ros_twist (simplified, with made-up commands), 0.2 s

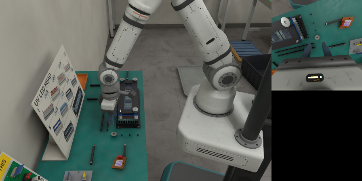R 435 188 909, 0 0 -100, -20 98 0, 38. Base. Camera 86 811 1600, 29 -74 -61, -93 -36 -1

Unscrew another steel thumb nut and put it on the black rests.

twist: {linear: {x: 0.006, y: -0.091, z: 0.060}, angular: {x: 0.00, y: -0.01, z: -1.88}}
gripper: {position: 0.038}
cmd_vel: {linear: {x: 0.000, y: 0.000}, angular: {z: 0.00}}
